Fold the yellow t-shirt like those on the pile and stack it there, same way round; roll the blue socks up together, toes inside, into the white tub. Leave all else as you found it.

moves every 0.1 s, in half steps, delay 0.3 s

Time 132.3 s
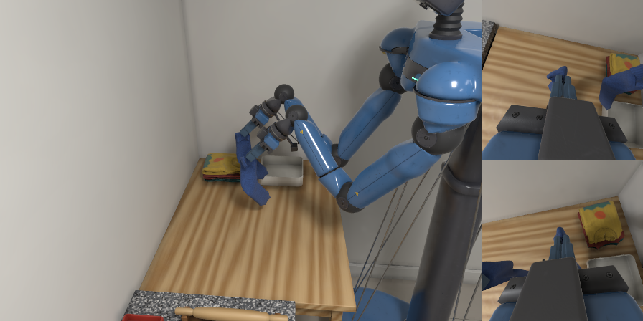C529 R493662597430571508512500599004e585681577 L499665550430570509512500599005e580675498

hold
hold
hold
hold
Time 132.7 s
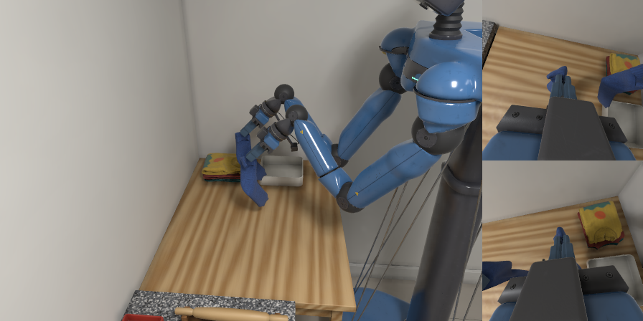C529 R493662597430571508512500599004e585681577 L499665550430570509512500599005e580675498

hold
hold
hold
hold
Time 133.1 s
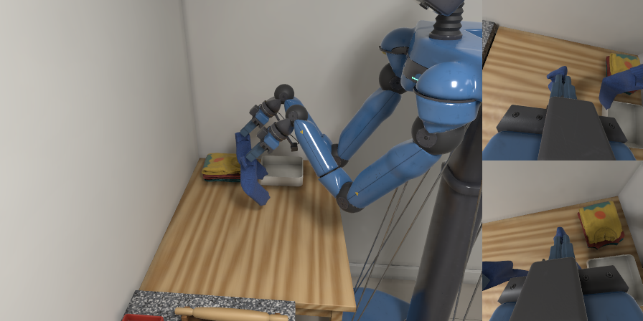C529 R493662597430571508512500599004e585681577 L499665550430570509512500599005e580675498

hold
hold
L500518496
L497536490
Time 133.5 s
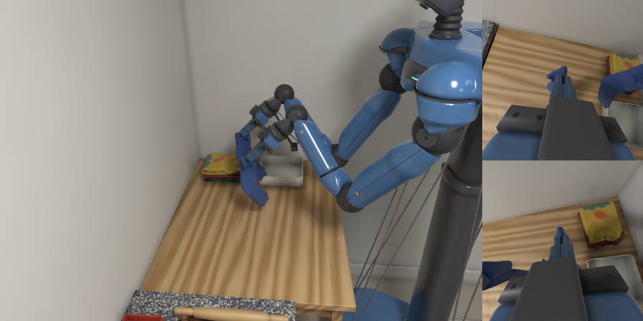C529 R493662597430571508512500599004e585681577 L499665550430570509512500599005e580675498

L494544487
L492542485
L492544483
L494544481
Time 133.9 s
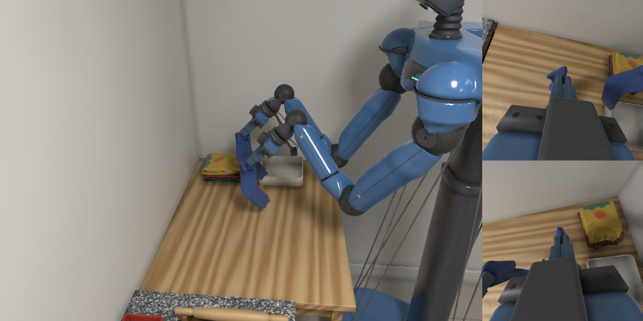C529 R493662597430571508512500599004e585681577 L498670548430570508512500599005e581677496

L494544481
L492546481
L489548479
L489550475
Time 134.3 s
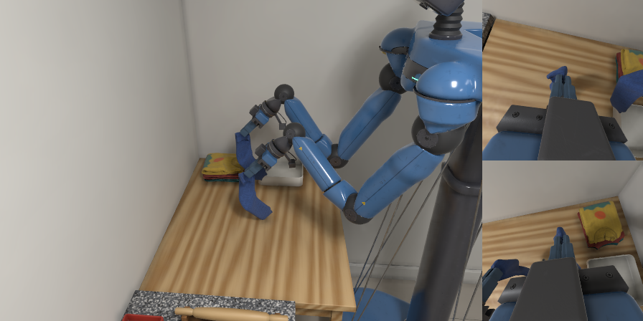C529 R493662597430571508512500599004e585681577 L497680544430571508512500599005e584680490

L489550473
L486550469
L486550469
L486550467
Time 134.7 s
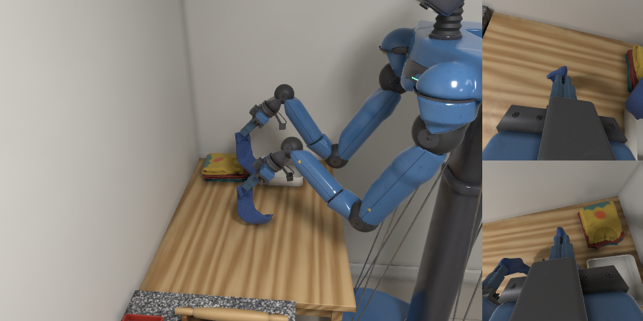C529 R493662597430571508512500599004e585681577 L494691539430571508512500599005e587683485

L488548467
L490546467
L492546471
L492544471
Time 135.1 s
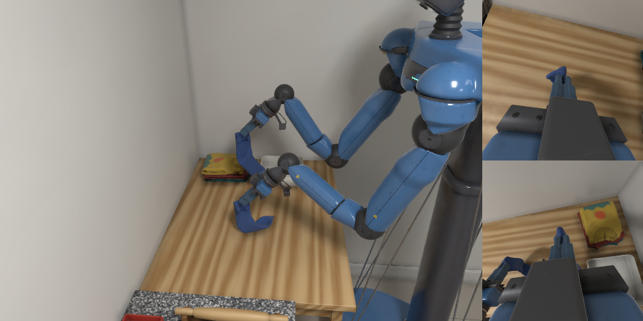C529 R493662597430571508512500599004e585681577 L491702532430571508512500599005e589686479

L492542469
L494542466
L494540468
L494538470
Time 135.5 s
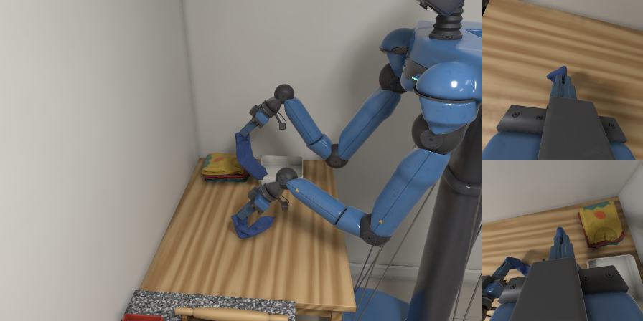C529 R493662597430571508512500599004e585681577 L489712526430570509512500599005e592688474

L494534470
L495530472
L497526472
L497522472
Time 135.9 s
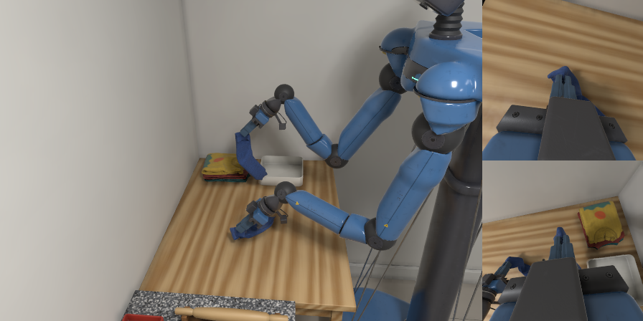C529 R493662597430571508512500599004e585681577 L487722519430571509512500599005e595689470

L497520474
L497518476
L499516478
L500514480
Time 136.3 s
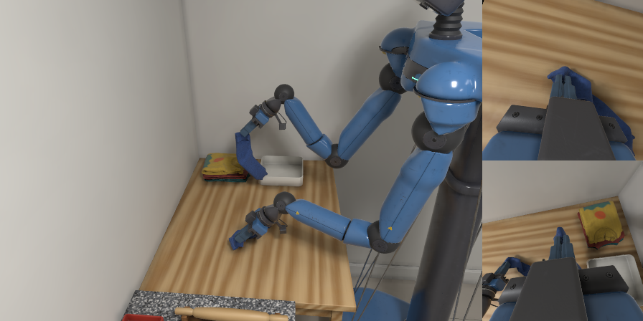C529 R493662597430571508512500599004e585681577 L486727512430570509512500599005e597690468

L500510484
L498508486
L499506488
L499504490
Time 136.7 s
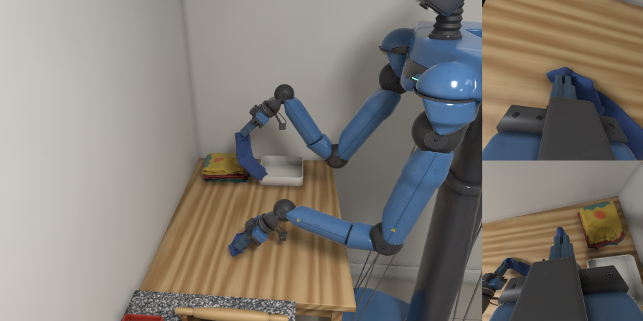C529 R493662597430571508512500599004e585681577 L486731508430570509512500599005e598690466

hold
hold
L500500500
hold
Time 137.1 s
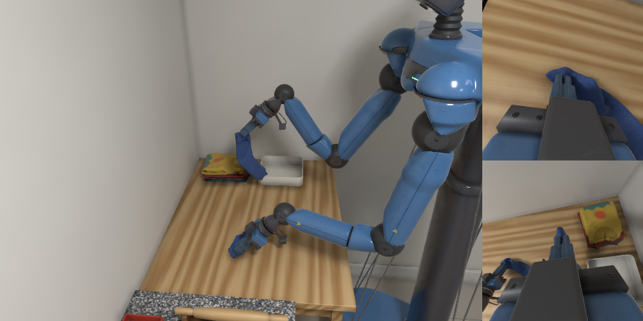C529 R493662597430571508512500599004e585681577 L486732505430570509512500599005e599690465

L502500500
L512498497500492500500
L521494491500482500500
L525492489500480500500
L525494491500480500500
L525498493500480500500
L525500493500480500500
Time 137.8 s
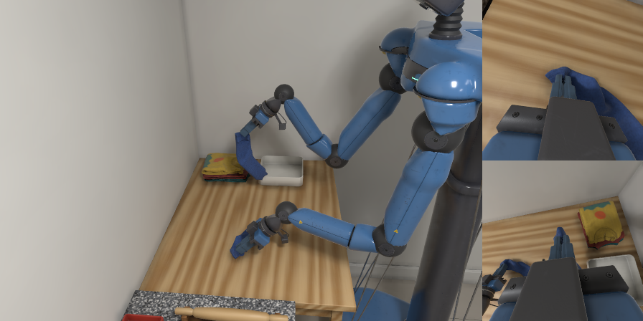C529 R493662597430571508512500599004e585681577 L488732504429570504505500600005e600691465

L526502495500480500500
L526502495500480500500
L526500495500480500500
L524502495500482500500
